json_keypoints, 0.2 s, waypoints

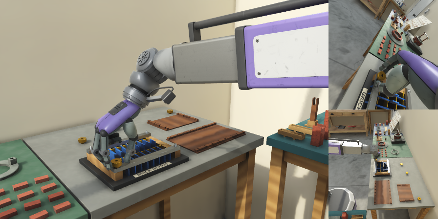R 626 239 55, 1 -1 -100, 0 100 -1, 30, tips 15 25 121, 24 70 123, 7 70 123, -9 32 79, -18 32 70. Base. Camera 68 440 337, 83 -49 -27, -51 -86 -1
{"arm": {"points": [624.8, 240.5, 174.7, 625.8, 214.0, 55.0, 625.6, 264.3, 54.4], "thumb": [15.3, 24.5, 121.4], "index": [23.5, 69.8, 122.7], "middle": [6.6, 69.9, 123.2], "ring": [-9.0, 31.7, 78.6], "little": [-18.3, 32.3, 70.3]}, "base": [0.0, 0.0, 0.000]}

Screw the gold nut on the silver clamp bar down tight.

{"arm": {"points": [627.4, 240.6, 175.6, 639.4, 218.4, 55.7, 615.4, 262.1, 55.5], "thumb": [15.4, 24.4, 121.4], "index": [23.5, 69.9, 122.6], "middle": [6.6, 69.1, 123.2], "ring": [-9.1, 31.6, 78.0], "little": [-17.8, 32.6, 71.1]}}
